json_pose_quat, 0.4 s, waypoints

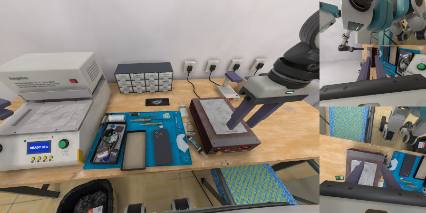R 328 -289 199, 1 1 -100, -3 100 1, 60. L 328 310 328, -14 -90 -42, -19 44 -88, 16. Base. Head -5 46. Camera 150 -7 488, 70 -6 -72, -9 -100 0
{"right": {"position": [0.328, -0.289, 0.199], "rotation": [0.007, -0.014, 1.000, 0.003], "gripper": 0.060}, "left": {"position": [0.328, 0.310, 0.328], "rotation": [0.112, 0.042, -0.841, 0.528], "gripper": 0.016}, "base": [0.000, 0.000, 0.000], "head": [-0.086, 0.799]}

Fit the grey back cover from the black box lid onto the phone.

{"right": {"position": [0.327, -0.301, 0.205], "rotation": [0.005, -0.014, 1.000, -0.001]}, "left": {"position": [0.327, 0.310, 0.327], "rotation": [0.111, 0.049, -0.843, 0.524]}}
